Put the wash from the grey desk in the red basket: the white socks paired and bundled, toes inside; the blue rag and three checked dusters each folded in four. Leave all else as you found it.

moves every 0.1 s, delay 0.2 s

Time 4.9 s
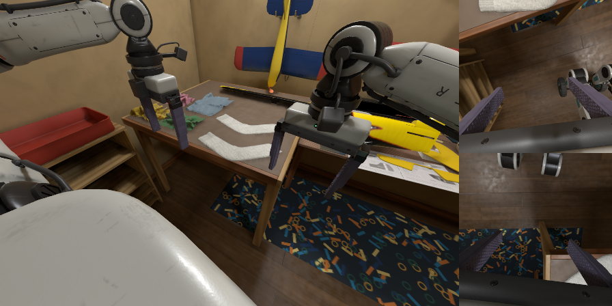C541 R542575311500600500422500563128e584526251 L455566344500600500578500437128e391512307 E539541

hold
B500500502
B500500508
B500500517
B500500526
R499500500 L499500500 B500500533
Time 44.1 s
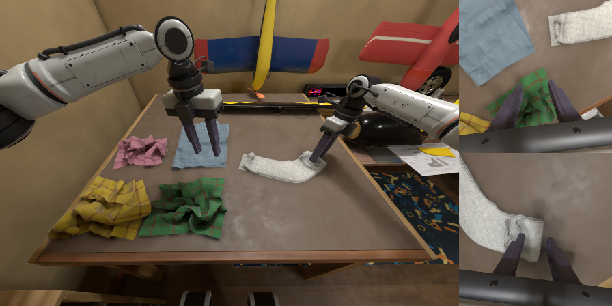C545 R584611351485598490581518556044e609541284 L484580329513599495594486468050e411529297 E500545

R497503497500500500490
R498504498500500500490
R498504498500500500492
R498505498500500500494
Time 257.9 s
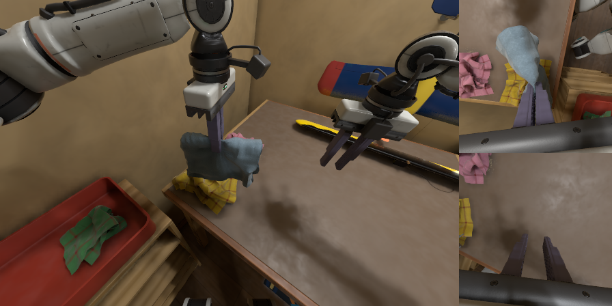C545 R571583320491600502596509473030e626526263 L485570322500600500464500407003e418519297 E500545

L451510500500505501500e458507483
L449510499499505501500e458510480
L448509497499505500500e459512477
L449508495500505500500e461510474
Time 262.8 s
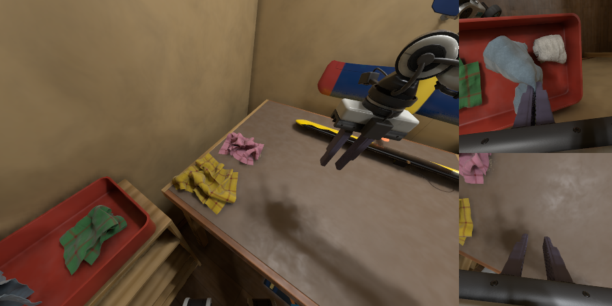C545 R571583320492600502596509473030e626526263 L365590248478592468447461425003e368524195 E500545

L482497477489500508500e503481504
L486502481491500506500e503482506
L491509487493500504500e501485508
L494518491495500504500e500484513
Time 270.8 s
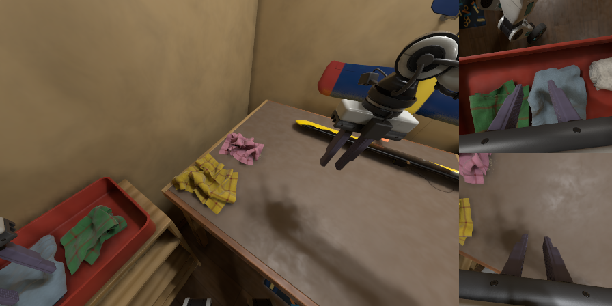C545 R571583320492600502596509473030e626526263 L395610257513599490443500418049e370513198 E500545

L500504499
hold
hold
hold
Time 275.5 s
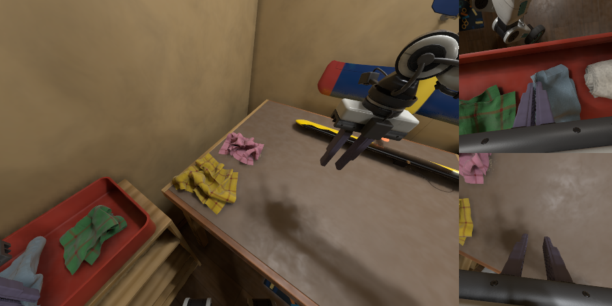C545 R571583320492600502596509473030e626526263 L390614252514598490443500418003e373510194 E500545

L497484499
L498491500
L500497500
hold
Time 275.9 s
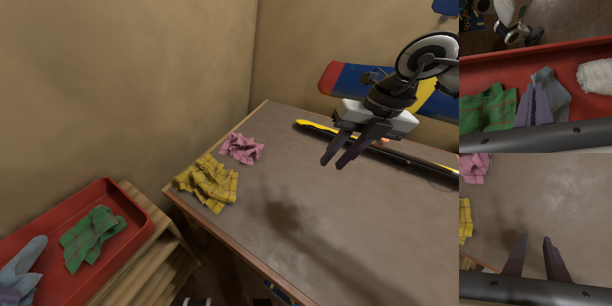C545 R571583320492600502596509473030e626526263 L389607252514598490443500418003e375508191 E500545

hold
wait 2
Le498510496
Le496520492
Le496522492
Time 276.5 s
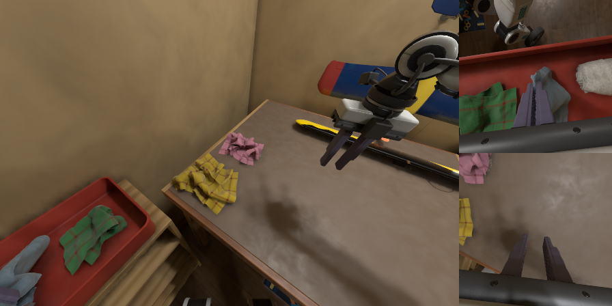C545 R571583320492600502596509473030e626526263 L389607252514598490443500418003e375510190 E500545

Le497521492
Le497522494
Le497522496
L499500500e498522495
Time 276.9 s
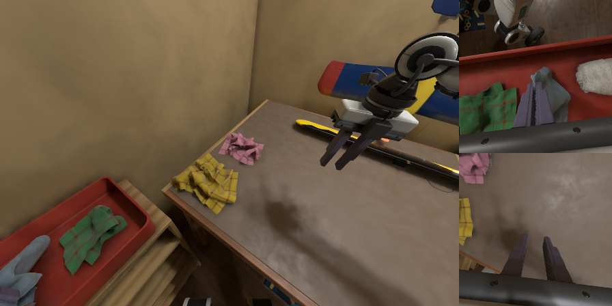C545 R571583320492600502596509473030e626526263 L389607252515598490443500418003e373520187 E500545

L497495502e499516495
L494486505502500501500e502507494
L490478508504500501500e503503494
L488473509505500501500
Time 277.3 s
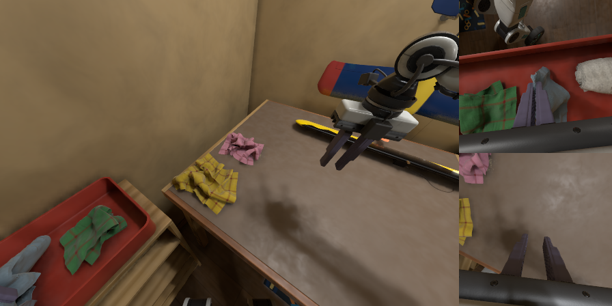C545 R571583320492600502596509473030e626526263 L387603253514599492443502418003e373526184 E500545

L487469510506500501500
L487467510506500500500
L489466508507500500500
L493466507508500500500
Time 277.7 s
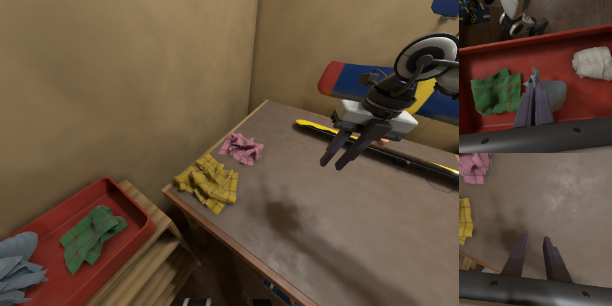C545 R571583320492600502596509473030e626526263 L382591257513599500443508418003e375527182 E500545

L498465508509499498500
L503463511512499496500
L507462515513498494500e502512494
L511462519514498493500
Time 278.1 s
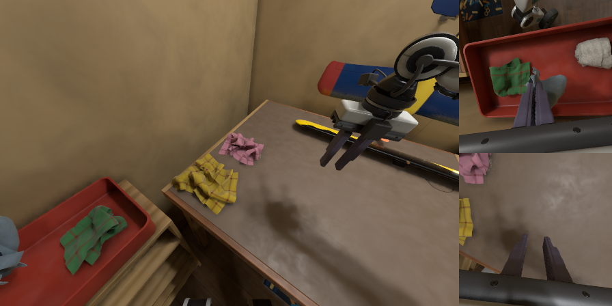C545 R571583320492600502596509473030e626526263 L381575261516598515444521420003e377529178 E500545

L513467522512498494500
L515475523509497496500
L517484525506497498500
L520491527503498499500
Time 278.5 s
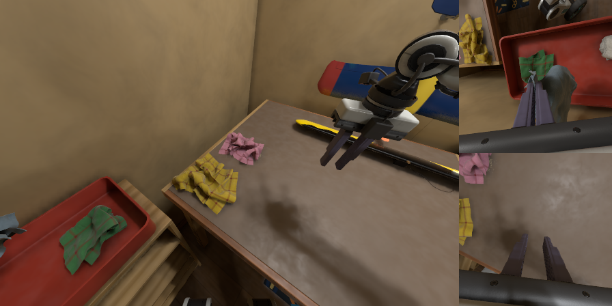C545 R571583320492600502596509473030e626526263 L387560270522592533450540423003e375531180 E500545

L523495530501498499500
L526496532500497500500
L530496535500496500500
L533496537501496499500
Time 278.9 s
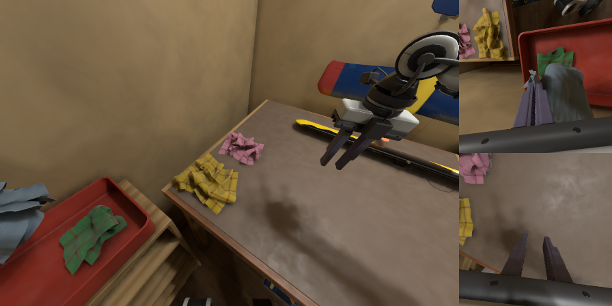C545 R571583320492600502596509473030e626526263 L397557283521591535453541422003e369528193 E500545

L534497538501497499500
L535498538501497500500
L535498537501496500500
Re500501500 L534498535500496500500e505520577
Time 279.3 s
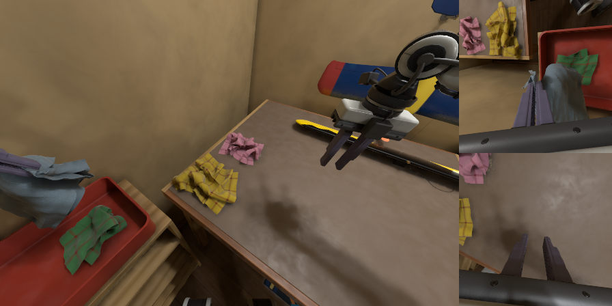C545 R571583320492600502596509473030e626526263 L412556299520591537457542420003e362531221 E500545

L533498532500497500500e512513568
L533498529501497500500
L534500525500498500500
Re500501500 L536500522499498500500e521498545
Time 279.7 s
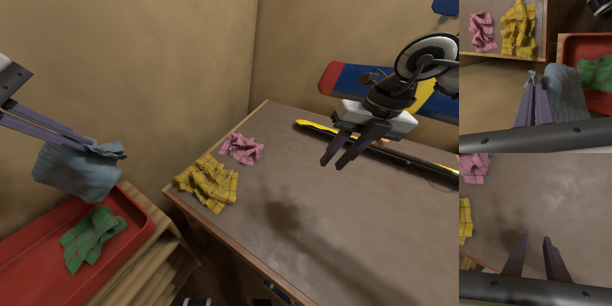C545 R571583320492600502596509473030e626527263 L427556314518591537461541418003e366539252 E500545

Re500501500 L539500519499498501500e521486538
L543500515498498501500e524482536
L546500512497498501500e528478535
L548500511496499501500e532474533
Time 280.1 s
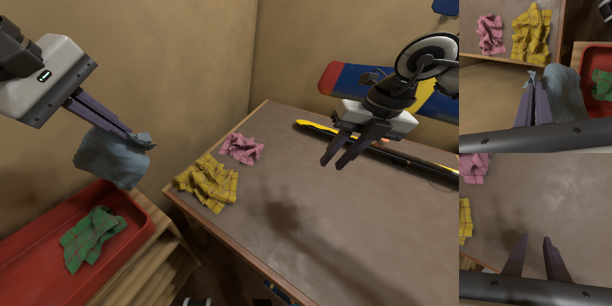C545 R571583320492600502596509473030e626527263 L447555323515593535464538415003e377534272 E500545

L548499509496499501500e535477531
L548499507496498502500e538476528
L547500506496498502500e539477524
L546500505496499501500e541484522
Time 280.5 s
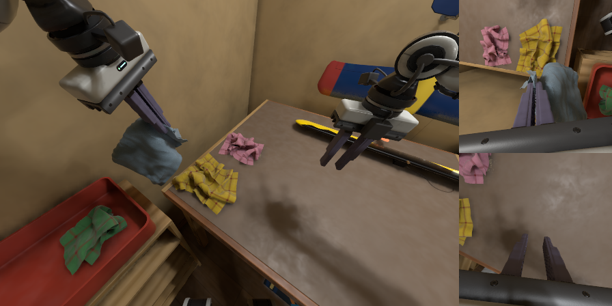C545 R571583320492600502596509473030e626527263 L466555326511595529465531412003e393523286 E500545

L542500504496499501500e540490519
L538500503496499501500
L533499503497499500500
L527500503498499500500
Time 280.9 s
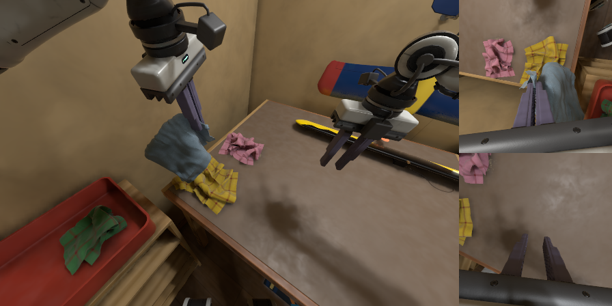C545 R571583320492600502596509473030e626527263 L487555328508597522466523409003e412517294 E500545

L517500502499499500500
L507500501
L501499501500500500500
hold
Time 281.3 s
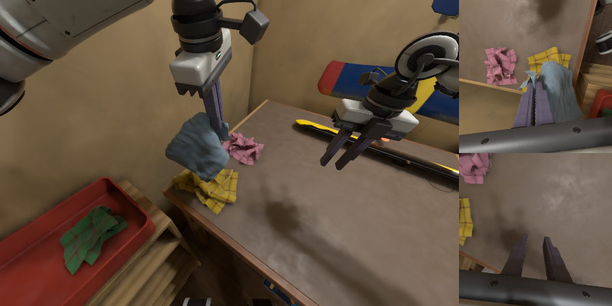C545 R571583320492600502596509473030e626527263 L493555329507598520467522408003e420516297 E500545

L500500500
hold
hold
hold
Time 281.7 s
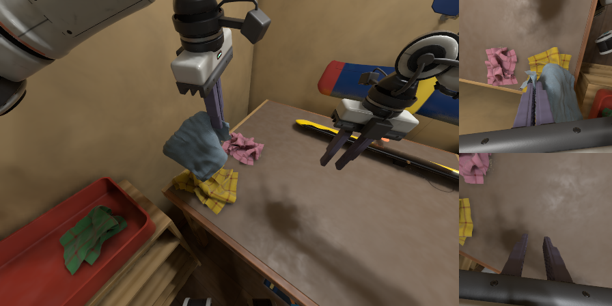C545 R571583320492600502596509473030e626527263 L493555329507598520466522408003e420516297 E500545

hold
hold
hold
hold
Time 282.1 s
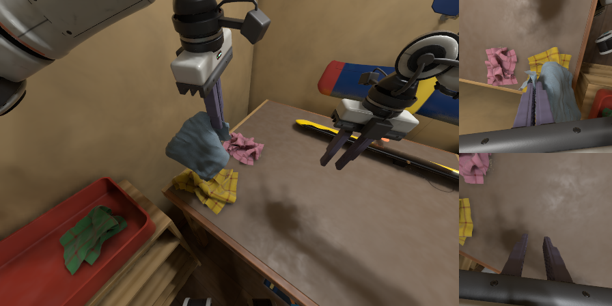C545 R571583320492600502596509473030e626527263 L493555329507598520466522408003e420516297 E500545

hold
hold
hold
hold
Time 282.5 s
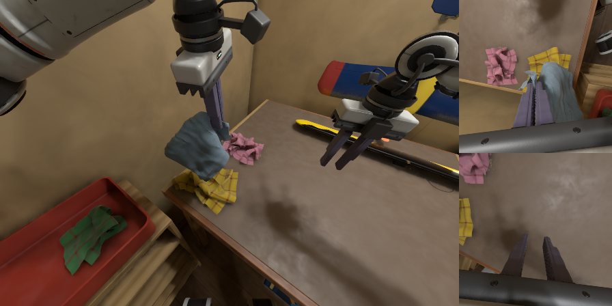C545 R571583320492600502596509473030e626527263 L493555329507598520466522408003e420516297 E500545

hold
hold
hold
hold
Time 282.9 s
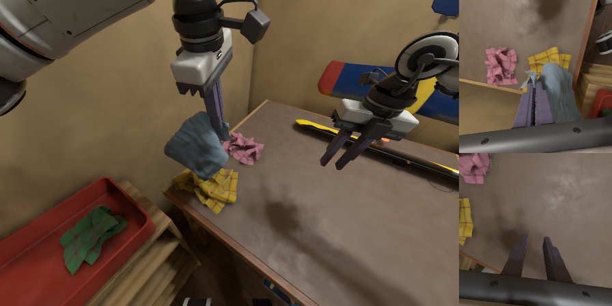C545 R571583320492600502596509473030e626527263 L493555329507598520466522408003e420516297 E500545

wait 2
B500500496
B500500484
B500500468
R502500499 B500500453
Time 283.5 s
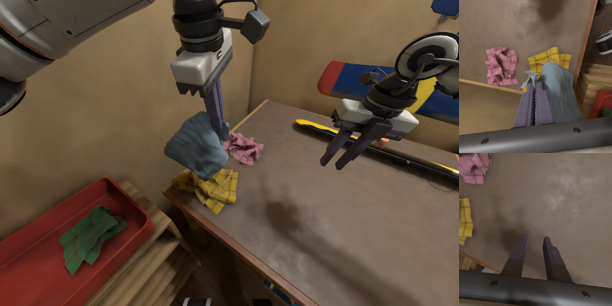C545 R571583320492600502596509473030e626527262 L493555329508598520466522408003e421516298 E500545

L502500499 B500500442
B500500435
L501500500 B500500433
B500500437
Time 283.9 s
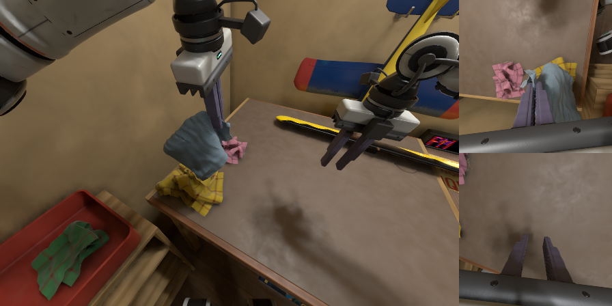C545 R571583319492600502596509473030e626527263 L493555329507598520466521408003e420516297 E500545

B500500445
B500500456
B500500471
L498500500 B500500488
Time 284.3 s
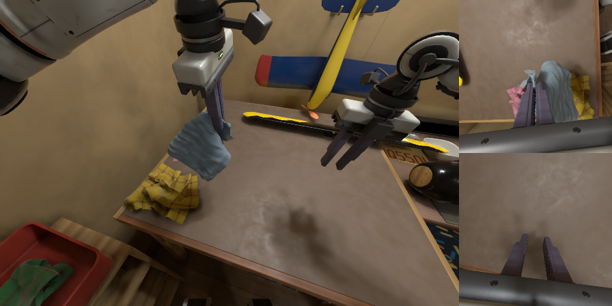C545 R571583320491600502596509473030e626527263 L493555329507598520467521408003e420516297 E500545

R498500501
hold
hold
hold
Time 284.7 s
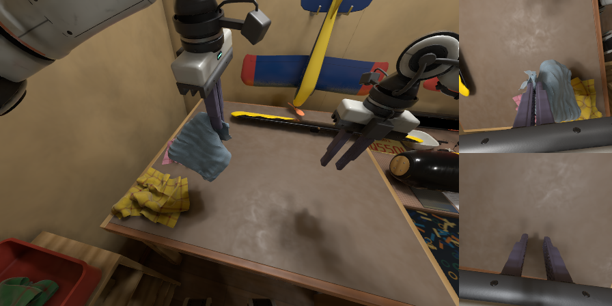C545 R571583320491600502596509473030e626527263 L493555329507598520467522408003e420516297 E500545

hold
hold
hold
hold
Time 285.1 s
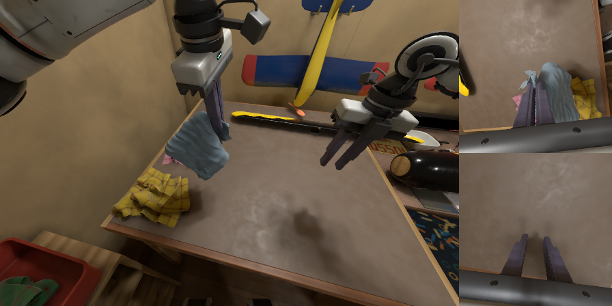C545 R571583320492600502596509473030e626527263 L493555329507598520467522408003e420516297 E500545

hold
hold
hold
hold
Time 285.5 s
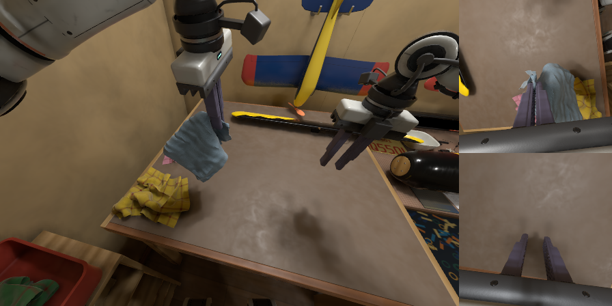C545 R571583320492600502596509473030e626527263 L493555329507598520467522408003e420516297 E500545

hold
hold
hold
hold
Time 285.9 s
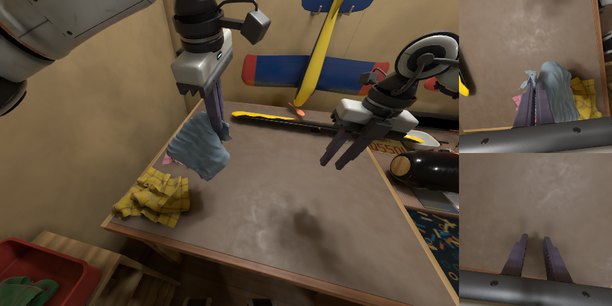C545 R571583320492600502596509473030e626527263 L493555329507598520467522408003e420516297 E500545

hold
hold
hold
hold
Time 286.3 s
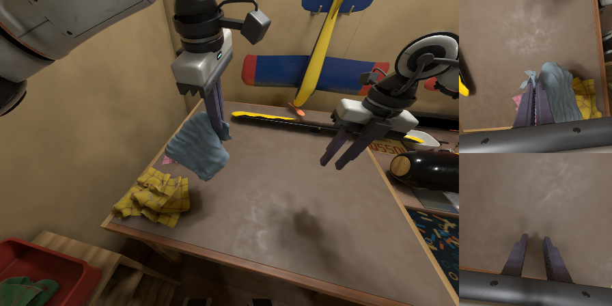C545 R571583320492600502596509473030e626527263 L493555329507598520467522408003e420516297 E500545

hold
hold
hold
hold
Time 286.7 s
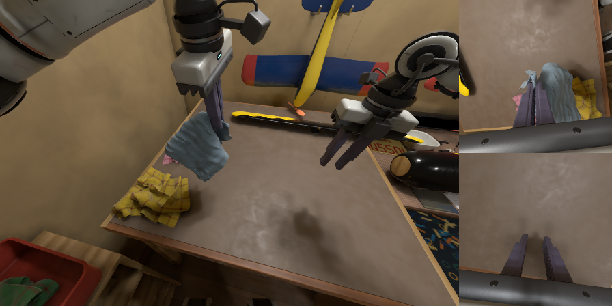C545 R571583320492600502596509473030e626527263 L493555329507598520467522408003e420516297 E500545

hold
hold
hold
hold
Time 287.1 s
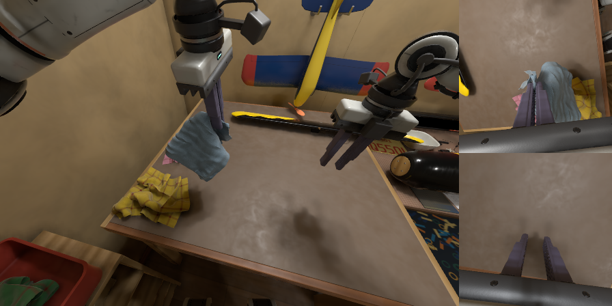C545 R571583320492600502596509473030e626527263 L493555329507598520467522408003e420516297 E500545

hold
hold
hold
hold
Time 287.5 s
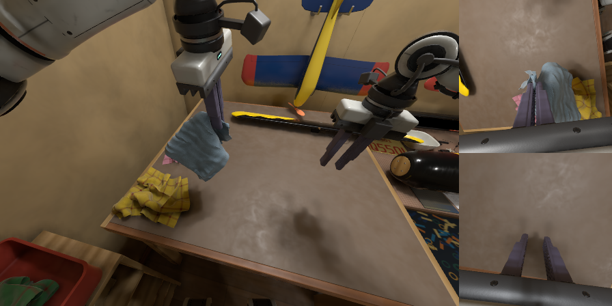C545 R571583320492600502596509473030e626527263 L493555329507598520467522408003e420516297 E500545

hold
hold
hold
R504500499 L509507504502502499500
R508501499 L519515509503504497500
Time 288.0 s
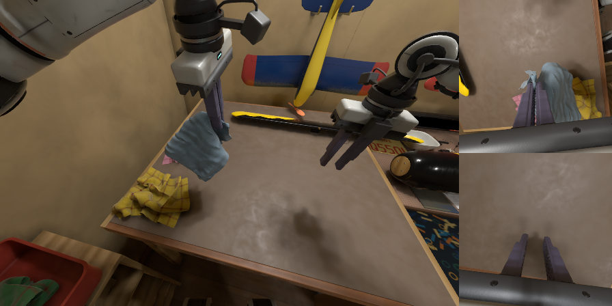C545 R571583320492600502596509473030e626527263 L493555329507598520467522408003e420516297 E500545

R511501498 L527522513504506496500
R513501498 L531525516506507496500
R515501498 L534528516507507495500
R515501498 L534530516507508494500
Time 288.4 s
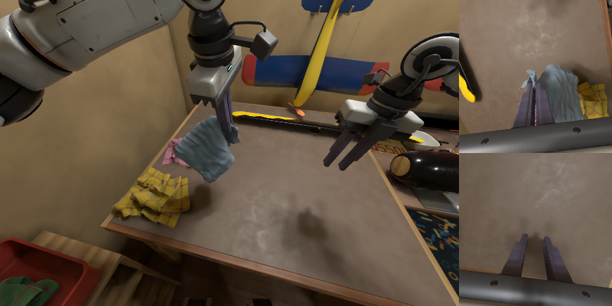C545 R575583319492600502596509473030e628527260 L504564335514596525461529413003e425521299 E500545

R515501497 L530530513506508494500
R514501497 L526529509505508494500
R512502497 L519527504505507494500e497516501
R511502498 L512527499505505495500e493517500
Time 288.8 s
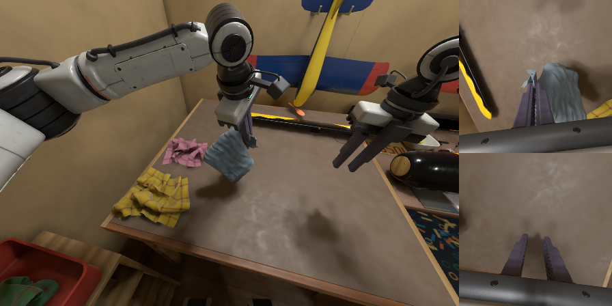C545 R582584318491600502596509473030e630529256 L517577340525592531454540421003e429531301 E500545

R510502497 L507526495504504495500e490519500
R509503497 L505525492503505496500
R507503498 L503524491502505497500
R506501499 L502523490501504497500
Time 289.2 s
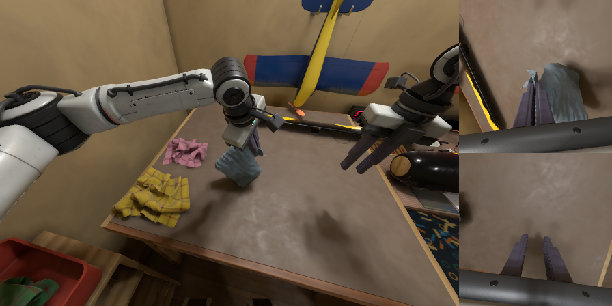C545 R586585317491600502596509473030e631530252 L521588339533588534452547426003e425538301 E500545

R503500500 L501521487500503498500
L499520484500503499500
L499519480499503499500
L497518477499502499500
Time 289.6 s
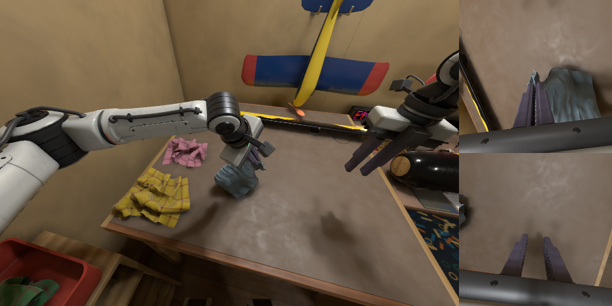C545 R588585316491600502596509473030e632530251 L522599333539586533449550430003e422545300 E500545

L496517475499502499500
L497517475499502499500
L496517476498501500500
L496517476497500501500
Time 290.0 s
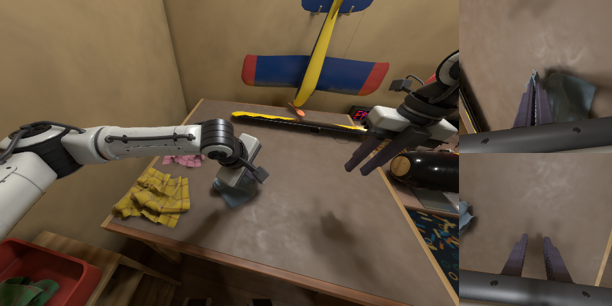C545 R588585316492600502596509473030e632530252 L521606323541586531448550431003e418550298 E500545

L496516477496499501500
L496516476495499502500
L495515477494499503500e502504500
L495514477494499503500e502503500
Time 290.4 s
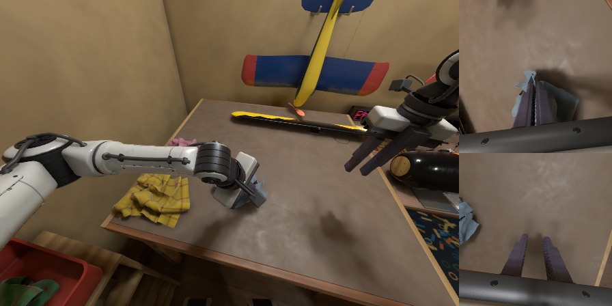C545 R588585316492600502596509473030e632530252 L519613313540588527448546428003e417555297 E500545

L495514476493499503500
L495514475492498504500
L494513476491497504500
L495512478491497504500
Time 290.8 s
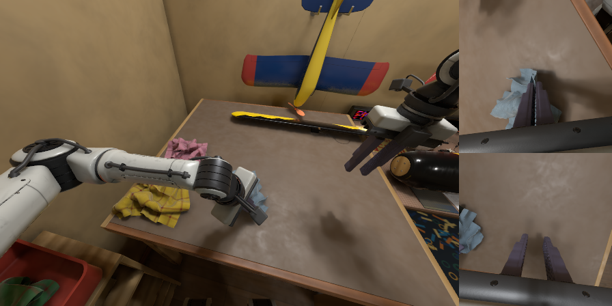C545 R588585316492600502596509473030e632530252 L516621301534592518448535422003e419557297 E500545

L495511481492498504500
L496508485493498503500
L498504492
hold
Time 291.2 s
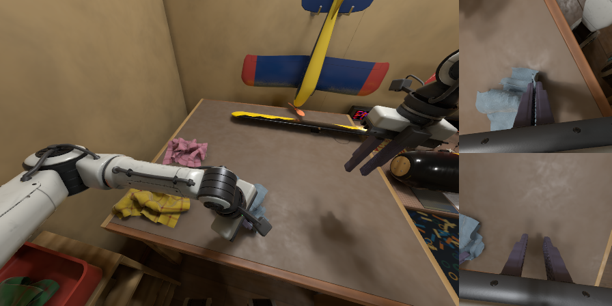C545 R588585316492600502596509473030e632530252 L514625292529595508449522417003e420560297 E500545

hold
L500500500
hold
L500500500499500501510
L501501499498499502508
L501502499497499503519
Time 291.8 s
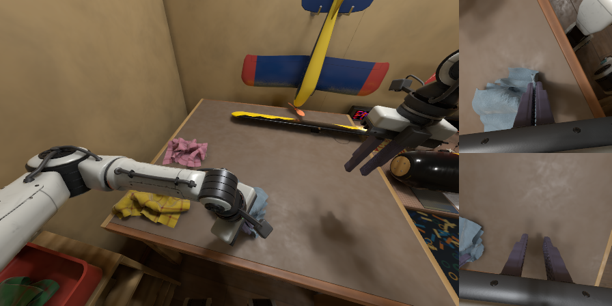C545 R588585316492600502596509473030e632530252 L514626292528596507449521416003e421560297 E500545

L501503498496499504500
L501502499496498504525
L501502499496498504500
L501501499496498504500
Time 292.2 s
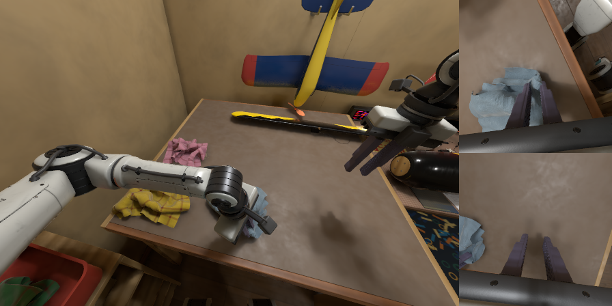C545 R588585316492600502596509473030e632530252 L514627291523597502450513414034e424560298 E500545

L500494500
L498486500499499501503
L497480500499498500500
L497477501499498500500
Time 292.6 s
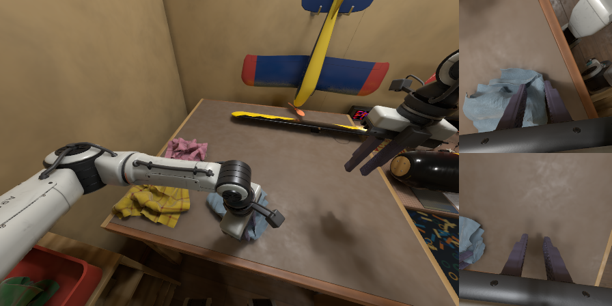C545 R588585316492600502596509473030e632530252 L515625291519598499452508413037e427558298 E500545

L495476503499498501500
L491476507499497501503
L483475516498495501500
L476475525497494501500
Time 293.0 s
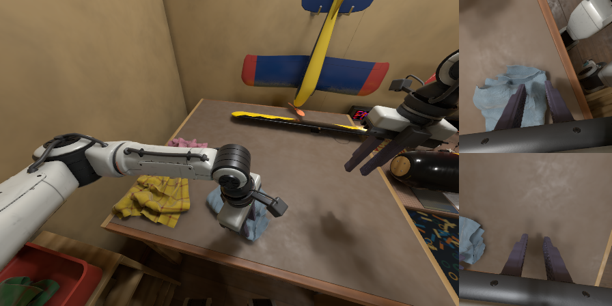C545 R588585316492600502596509473030e632530252 L513615292519598498455507411040e425553299 E500545

L472476531497493501500
L471477533497493502504
L474480530498494502500e482486496
L479485524498496501500e487488497
